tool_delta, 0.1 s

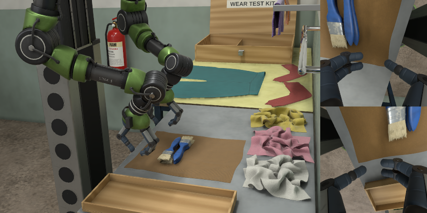R -95 550 1115, 0 100 -1, 88 0 -48, 28, tips 0 -23 129, 12 22 131, -12 22 131. L -13 548 1336, 3 100 -1, -94 3 33, 42, tips 0 30 129, 12 -29 131, -12 -28 130. Base. Camera 1405, -2 34 94, 100 5 0

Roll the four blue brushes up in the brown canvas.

R513488502500501484501t500500500i500500500m500500500 L481512503498500500500t500500500i500499500m500500500 B500500500
